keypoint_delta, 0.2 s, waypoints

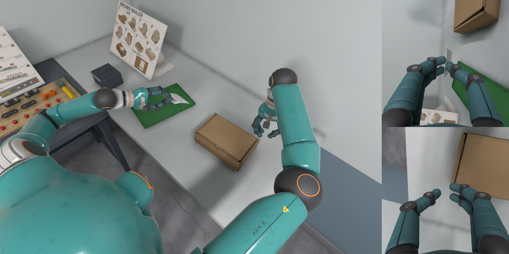R 288 602 432, 9 99 -7, -88 11 47, 16, tips 0 -17 146, 12 16 146, -12 16 147. L -82 576 577, 82 39 41, -28 91 -32, 0, tips 0 7 146, 12 -6 147, -12 -8 147. Base. Camera 759, 2 80 61, 100 -2 0

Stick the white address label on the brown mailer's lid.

R500500500504499498496500502t500500500i500500500m500500500 L553502475499500500499500500t500497498i500503498m500503499 B500500500
